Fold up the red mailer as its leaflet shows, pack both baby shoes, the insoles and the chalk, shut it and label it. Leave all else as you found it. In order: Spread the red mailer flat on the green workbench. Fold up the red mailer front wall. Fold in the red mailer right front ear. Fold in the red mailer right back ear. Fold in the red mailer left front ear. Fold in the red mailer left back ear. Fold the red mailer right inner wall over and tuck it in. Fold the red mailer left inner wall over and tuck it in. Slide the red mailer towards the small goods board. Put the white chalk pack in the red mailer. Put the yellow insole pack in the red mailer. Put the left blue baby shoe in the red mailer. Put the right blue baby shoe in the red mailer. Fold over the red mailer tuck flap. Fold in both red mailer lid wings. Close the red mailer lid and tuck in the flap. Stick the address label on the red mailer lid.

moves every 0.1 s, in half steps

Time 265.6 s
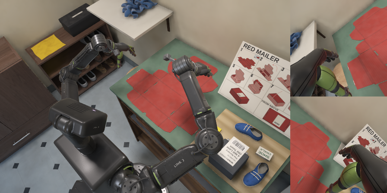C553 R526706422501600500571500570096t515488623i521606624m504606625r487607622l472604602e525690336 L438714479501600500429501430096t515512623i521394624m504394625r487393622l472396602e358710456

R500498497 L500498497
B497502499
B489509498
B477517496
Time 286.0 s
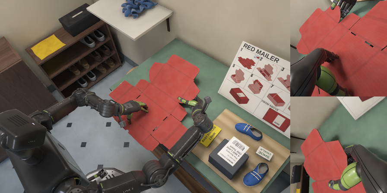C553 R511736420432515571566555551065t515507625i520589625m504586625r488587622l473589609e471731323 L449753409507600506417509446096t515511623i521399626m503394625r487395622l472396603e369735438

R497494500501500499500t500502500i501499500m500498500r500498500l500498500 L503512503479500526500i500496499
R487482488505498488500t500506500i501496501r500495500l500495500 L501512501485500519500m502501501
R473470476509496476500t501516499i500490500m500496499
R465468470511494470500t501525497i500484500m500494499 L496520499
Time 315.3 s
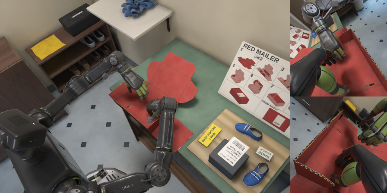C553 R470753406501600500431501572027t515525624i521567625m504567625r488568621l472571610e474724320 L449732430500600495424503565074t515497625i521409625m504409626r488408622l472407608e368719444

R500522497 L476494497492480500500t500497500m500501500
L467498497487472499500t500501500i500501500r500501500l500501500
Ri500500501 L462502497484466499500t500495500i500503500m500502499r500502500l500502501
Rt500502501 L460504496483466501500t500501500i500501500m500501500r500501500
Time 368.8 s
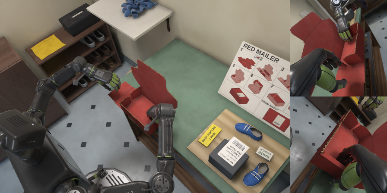C553 R473753396511599499433508574051t515513624i521578625m504581625r487581621l473583610e478720309 L415731444529596495409529531040t515481624i521425625m504426625r487425622l472423609e314725451

L452530513488470484500
Ri500519500 L458534510492470482500t500502500
L462540506495472482500
Ri500519499 L466544504496472480500
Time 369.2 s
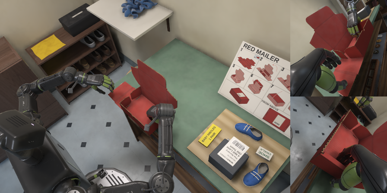C553 R473752396511599499434509574051t515513624i521579626m504581625r487581621l473583610e478720309 L406737446541591497409541511046t515483624i521423625m504423625r487422622l472420609e290720444

Ri500520499 L476550505496478480500
Ri501520499 L489560503498490479500
L502560504499500480500
Ri501520499 L512552511499504483500
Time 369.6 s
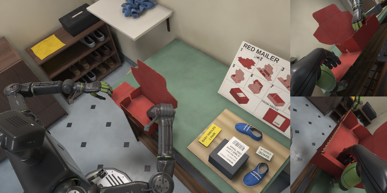C553 R473752396511599499434509574052t515513624i521579626m504581625r487581621l473583610e478720309 L402750446556583500417556500046t515484624i521423625m504423625r487422622l472420609e282713439

L522536517501506484500
L529516521501508484500
L531494520499514486500
Ri501521498 L526474516500518492500
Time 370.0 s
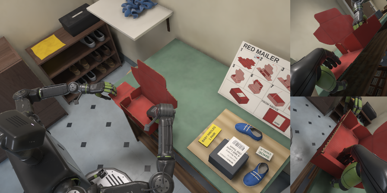C553 R473752396511599499434509574052t515513624i521579626m504581625r487581621l473583610e478720309 L408754450565576496424565505046t515484624i521423625m504423625r487422622l472420609e286729439

L519454509501524496500
L513440498500528500500
L512436490502530504500t500499500
Ri501512500 L515434484503532508500
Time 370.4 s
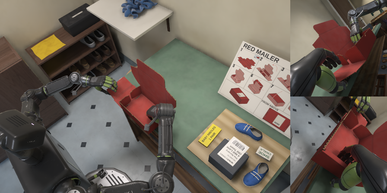C553 R473753397511599499434508574057t515513624i521589624m504581625r487581621l473583610e478720309 L411742449563576483427565520048t515485624i521423625m504423625r487422622l472420609e294733442

Ri501508500 L520436478502532510500
Ri501504501 L526440472502530510500t500498500
Ri501501501 L530444468505528510500
Ri501498501 L534448463506528508500t500497500
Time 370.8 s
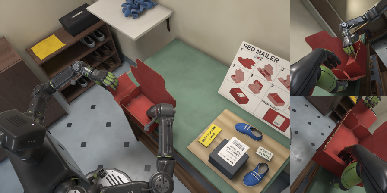C553 R472753397511599500434508574058t515513624i521592625m504581625r487581621l473583610e478720309 L415729443552581472429559539048t515485625i521423625m504423625r487422622l472420609e309733448

Ri501496501 L539456460506528505500r500501500
Ri501495501 L542466457504526501500
Ri501493501 L545474454503522497500t500496500i500501500m500501500r500506500l500506500e568494508
Ri501492501 L546480453500520494500t501492499i500504500m500502500e562498503
